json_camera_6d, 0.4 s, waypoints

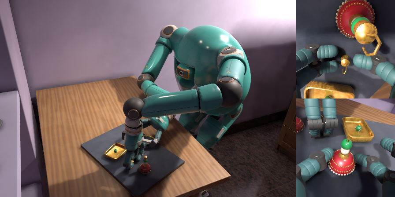R -34 166 977, -69 59 -42, -72 -53 44, 47, tips 0 -26 146, 12 57 146, -12 19 146. L -54 237 897, -4 87 49, -36 44 -82, 18, tips 0 18 130, 12 -18 131, -12 -16 130. Base. Camera 663, 4 -87 -49
{"right": {"position": [-0.034, 0.166, 0.977], "rotation": [-0.035, -0.607, -0.794, -0.723, -0.533, 0.440], "gripper": 0.047, "thumb": [0.000, -0.026, 0.146], "index": [0.012, 0.057, 0.146], "middle": [-0.012, 0.019, 0.146]}, "left": {"position": [-0.054, 0.237, 0.897], "rotation": [0.932, 0.208, -0.296, -0.360, 0.440, -0.823], "gripper": 0.018, "thumb": [0.000, 0.018, 0.130], "index": [0.012, -0.018, 0.131], "middle": [-0.012, -0.016, 0.130]}, "base": [0.000, 0.000, 0.000]}

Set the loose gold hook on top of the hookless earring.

{"right": {"position": [-0.035, 0.166, 0.977], "rotation": [-0.035, -0.607, -0.794, -0.723, -0.533, 0.440], "gripper": 0.045, "thumb": [0.000, -0.025, 0.145], "index": [0.012, 0.057, 0.146], "middle": [-0.012, 0.018, 0.146]}, "left": {"position": [-0.054, 0.240, 0.899], "rotation": [0.932, 0.209, -0.295, -0.359, 0.440, -0.823], "gripper": 0.011, "thumb": [0.000, 0.012, 0.130], "index": [0.012, -0.013, 0.131], "middle": [-0.012, -0.012, 0.131]}, "base": [0.000, 0.000, 0.000]}
